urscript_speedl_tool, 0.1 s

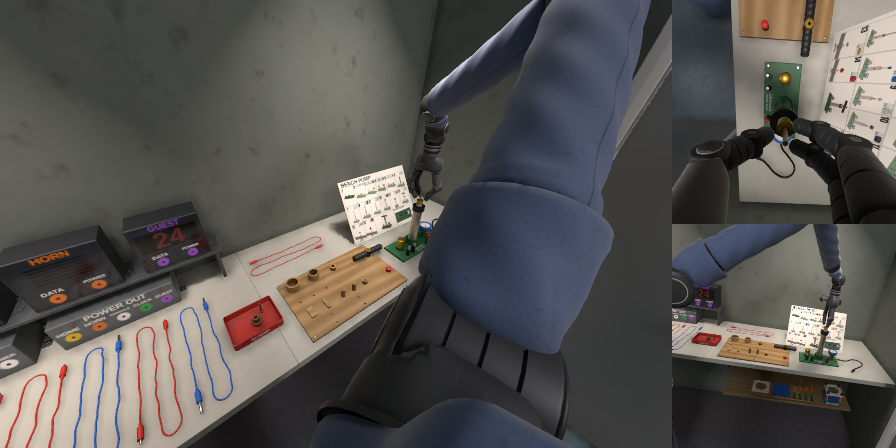R 355 447 894, 0 100 1, -59 -1 81, 21, tips 0 -24 177, 15 20 178, -15 18 178. Base. Head -57 33. Camera 700, 0 55 83, 100 0 0

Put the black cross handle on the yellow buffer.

speedl(in_tool([0.129, 0.020, -0.102, 0.00, 0.00, 0.00]), a=5)
rq_move(181)
set_thumb([0.000, 0.000, 0.000])
set_index([0.000, 0.016, 0.000])
set_middle([0.000, 0.015, 0.000])
set_base([0.000, 0.000, 0.00])
set_head([0.00, 0.00])
